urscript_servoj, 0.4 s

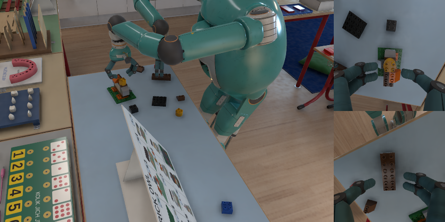R joints 80 56 -84 135 66 -81 30, 296 -130 38, 1 -1 -100, 36 93 0, 56, tips 0 -37 135, 12 36 136, -12 35 136. L joints 97 26 -73 77 -96 88 82, 499 -29 116, -1 1 -100, 98 18 0, 44, tips 0 31 129, 12 -30 131, -12 -30 131. Torso joints 451. Base. Camera 664 995 804, -26 -71 -65, -95 32 3
servoj([1.4006, 0.9724, -1.4696, 2.3608, 1.1552, -1.4076, 0.5312]) # right
rq_move(142) # right
set_thumb([0.000, -0.037, 0.135]) # right
set_index([0.012, 0.036, 0.136]) # right
set_middle([-0.012, 0.035, 0.136]) # right
servoj([1.6989, 0.4517, -1.2765, 1.3504, -1.6717, 1.5402, 1.4302]) # left
rq_move(166) # left
set_thumb([0.000, 0.031, 0.129]) # left
set_index([0.012, -0.030, 0.131]) # left
set_middle([-0.012, -0.030, 0.131]) # left
set_torso([0.451])
set_base([0.000, 0.000, 0.0000])

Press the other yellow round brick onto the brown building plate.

servoj([1.3984, 0.9714, -1.4712, 2.3590, 1.1539, -1.4063, 0.5304]) # right
rq_move(143) # right
set_index([0.012, 0.036, 0.135]) # right
set_middle([-0.012, 0.036, 0.136]) # right
servoj([1.8459, 0.4784, -1.5130, 1.3520, -1.4790, 1.3666, 1.4315]) # left
rq_move(165) # left
set_middle([-0.012, -0.030, 0.130]) # left
set_base([0.000, 0.000, 0.0004])
